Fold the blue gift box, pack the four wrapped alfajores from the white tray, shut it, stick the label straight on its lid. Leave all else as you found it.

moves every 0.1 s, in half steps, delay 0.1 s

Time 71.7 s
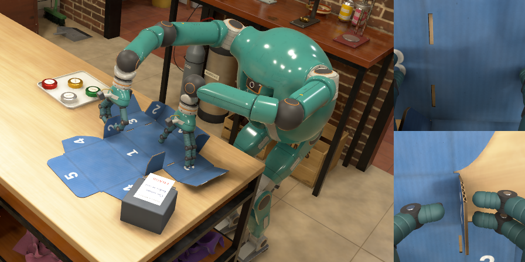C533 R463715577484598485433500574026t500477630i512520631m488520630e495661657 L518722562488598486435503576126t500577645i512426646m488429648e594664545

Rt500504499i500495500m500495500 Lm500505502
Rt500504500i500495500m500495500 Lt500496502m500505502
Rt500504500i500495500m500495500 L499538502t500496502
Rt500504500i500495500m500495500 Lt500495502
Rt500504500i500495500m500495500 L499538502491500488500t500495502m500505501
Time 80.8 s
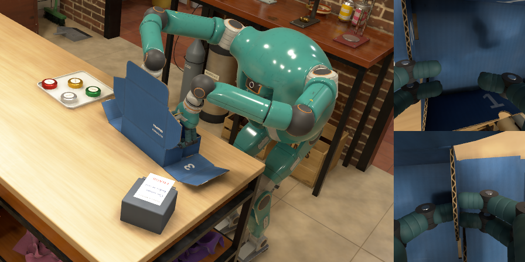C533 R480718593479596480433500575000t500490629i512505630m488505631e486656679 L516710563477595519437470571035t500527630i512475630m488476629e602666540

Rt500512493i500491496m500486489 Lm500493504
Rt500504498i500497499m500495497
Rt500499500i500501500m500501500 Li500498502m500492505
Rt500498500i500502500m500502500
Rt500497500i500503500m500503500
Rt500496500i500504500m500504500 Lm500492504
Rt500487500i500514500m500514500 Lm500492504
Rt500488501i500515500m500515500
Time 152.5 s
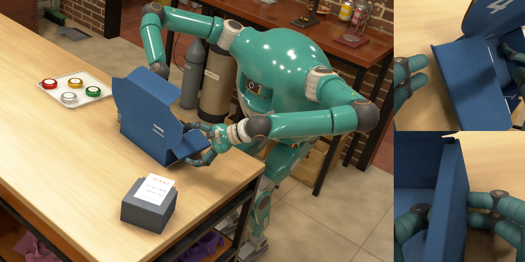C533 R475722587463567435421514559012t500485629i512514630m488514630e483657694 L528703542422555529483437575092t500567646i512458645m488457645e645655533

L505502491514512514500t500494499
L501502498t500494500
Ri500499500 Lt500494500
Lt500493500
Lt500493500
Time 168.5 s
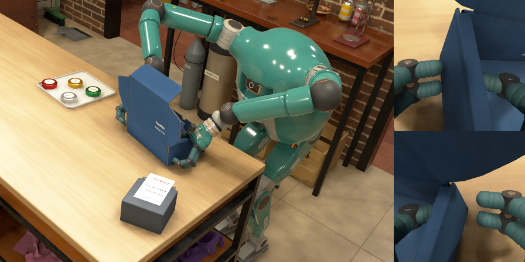C533 R476719587475567430418523552032t500475629i512524630m488524630e483655699 L515719549429566476451478584032t500525629i512476631m488475631e615642540

hold
R502500501 L502500501
R501500503
R501500503
hold
Lm500501500
hold
R504502501502504501500t500493500i500506500m500506500 L503502499499502497500t500506500i500494500m500494500
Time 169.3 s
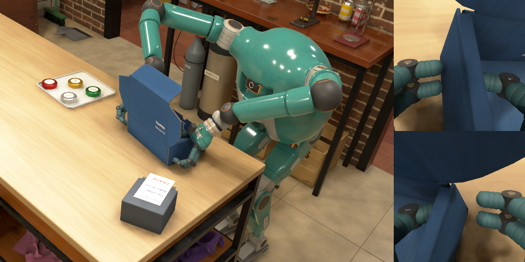C533 R476718587475567430418523552032t500475629i512524630m488524630e483654699 L515719549429566476451478584032t500525629i512476631m488476631e615642540

R511500506506512500500t500492500 L504504495496502494500m500493500
R518496509510520502500 L506508494495500492500
R520496509510522502500t500499500 L507508492493500491500m500498500
R514496507508516503500 L506506494t500501500
R507498505504508501500 L503504497497500497500
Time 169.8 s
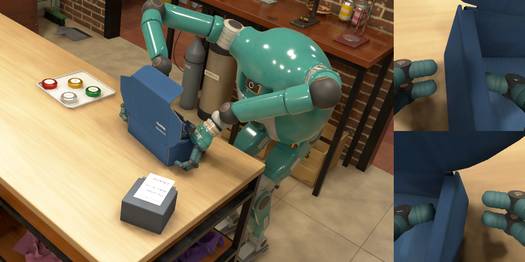C533 R480718589465571439426519564045t500468629i512530631m488530630e483653695 L516720548432569473450484585043t500531629i512471631m488470631e614640541

R512484509504502495500e504482499 L508484503505502493500
R526458522507498488500e508460520 L516448510517506489500e533456508
R536436536509496482500 L529420515522510487500e558454504
R534432548513496477500 L543420518520518486500e572478494
R521438559518498479500 L545432512513526488500e577498487
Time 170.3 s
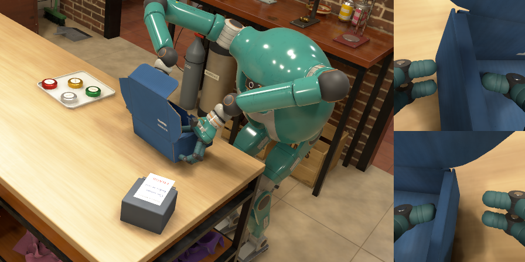C533 R486708596472578444428521566044t500469629i512530631m488530630e485644701 L521709550437576485454479586044t500531629i512470631m488469631e625633541

R502446571523504485500 L542446496500530494500
R489450577527508491500 L540456485491534497500
R484450579528508493500 L537460481485534499500
R488460564523506496500 L535460479485534499500
R492480533 L533460478485534499500
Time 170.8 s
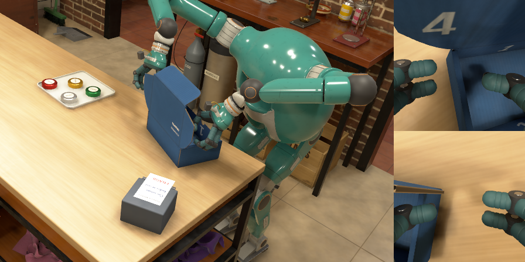C533 R486695613479589460433516572044t500469629i512530631m488530630e488638711 L532697549439579498476483596044t500531629i512470631m488470631e639634540

R497496508504502499500 L528464476485534501500
L520468475487534502500
L512470472487534500500
L505472470485534499500
L496474469485534501500
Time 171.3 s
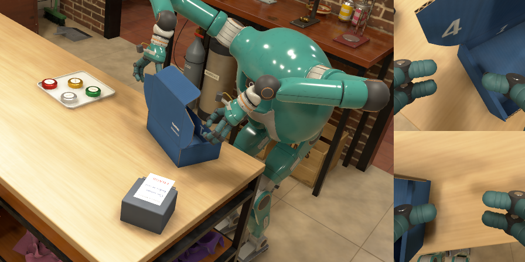C533 R485693618479591466434513574044t500469629i512530631m488530630e488637713 L538687542439579508507496600044t500531629i512470631m488470631e647637539

L489478466485534501500
L481482463485534501500
L476484461485534501500e458494500
L471486462485534501500e451496499
L469484461485534501500
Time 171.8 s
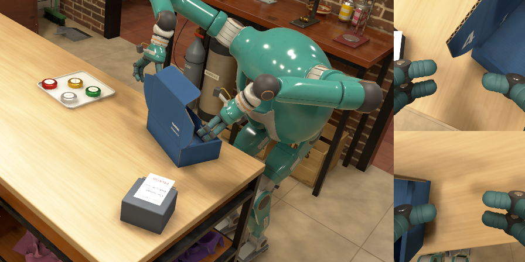C533 R485693618479591466434512574044t500469629i512530631m488530630e488637713 L534680532443580516541511591044t500531629i512470631m488470631e638637538

L469486461485532499500
L469486461485532501500
L475490470489528502500
L486496484494514500500
hold
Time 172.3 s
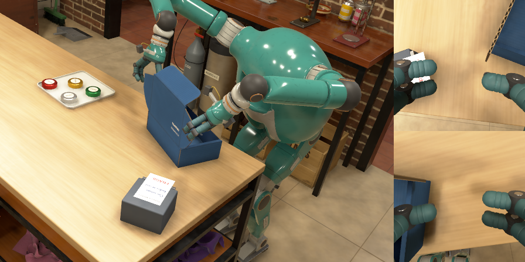C533 R485693618479591466434512574044t500469629i512530631m488530630e488637713 L527677523448582523564520574044t500531629i512470631m488470631e625639538

hold
hold
R520512509493496489500t500507500i500493500m500493500 L512508507510488497500t500494500i500508500m500508500
R540522519485494477500i500489500m500489500 L526514516518474492500i500511500m500511500
R549528522482492472500i500493500 L531516520523470489500i500506500m500505500
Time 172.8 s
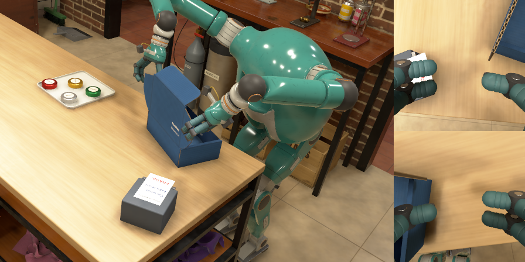C533 R488695619484591462434518572038t500472629i512527631m488527630e488639718 L529678524448582523559516579037t500528629i512474631m488473631e628639538

R551530518482492472500i500495500m500495500 L530516522523470489500t500497500i500505499m500505499
R548540513482492472500t500501500i500497500m500497500 L531520520523470489500m500503500
R549550507482492474500t500502500 L531518520523470489500t500498500
R544562497485492477500t500503500m500499500 L530518522521470489500t500496500i500501500m500502500e531492503
R536568490486494480500t500501500i500499500m500499500e493524495 L529518521521470489500t500499499i500501499
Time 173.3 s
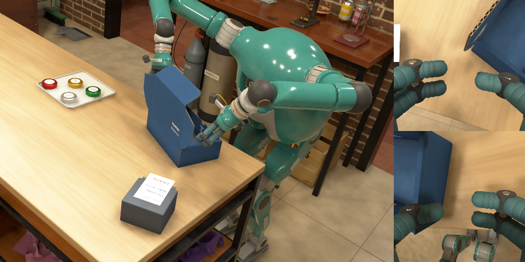C533 R502705622509585447436546562025t500477630i512519630m488519630e489647727 L537683530450582525535493593026t500524630i512481630m488480631e637638538

R526560488490496486500t500504498i500496499m500496499e492516487 L529518519523470489500t500496498i500504499m500504498
R517542489495496492500t500501500i500499500m500499500 L529520519523470489500t500499500i500501500m500501500
R508522495498498495500t500502500i500501500m500501500 L530522522523470489500t500496499i500503499m500503499
R503508499 L529526521523470489500t500500501i500498501m500498501
R500500500 L527532520523470489500t500500501
